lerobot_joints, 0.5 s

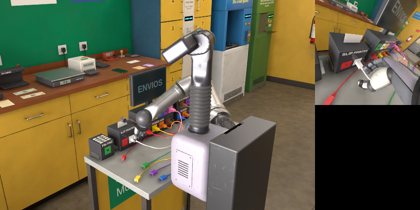R joints 128 37 40 118 63 73 -27, 522 -160 932, 34 14 -93, 46 -89 3, 26, tips 12 20 104, 20 58 105, 5 59 105, -8 34 55. Torso joints 742. Base. Camera -466 741 1617, 64 -68 -36, -73 -68 -1
{"j1.pos": 128.2, "j2.pos": 36.8, "j3.pos": 40.2, "j4.pos": 118.3, "j5.pos": 63.2, "j6.pos": 72.6, "j7.pos": -27.4, "grip.pos": 33, "thumb_x.pos": 12.3, "thumb_y.pos": 19.7, "thumb_z.pos": 104.4, "index_x.pos": 20.0, "index_y.pos": 58.5, "index_z.pos": 105.4, "middle_x.pos": 5.3, "middle_y.pos": 59.1, "middle_z.pos": 105.2, "ring_x.pos": -8.1, "ring_y.pos": 33.7, "ring_z.pos": 55.2, "t1.pos": 741.7, "forward.pos": 0.0, "left.pos": 0.0, "turn_left.pos": 0.0}

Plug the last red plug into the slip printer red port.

{"j1.pos": 132.3, "j2.pos": 44.2, "j3.pos": 36.2, "j4.pos": 122.8, "j5.pos": 54.6, "j6.pos": 57.0, "j7.pos": -45.3, "grip.pos": 33, "thumb_x.pos": 12.3, "thumb_y.pos": 19.8, "thumb_z.pos": 104.4, "index_x.pos": 20.0, "index_y.pos": 58.3, "index_z.pos": 105.4, "middle_x.pos": 5.1, "middle_y.pos": 59.7, "middle_z.pos": 105.1, "ring_x.pos": -8.1, "ring_y.pos": 33.6, "ring_z.pos": 55.0, "t1.pos": 741.7, "forward.pos": -0.1, "left.pos": 0.0, "turn_left.pos": 0.0}
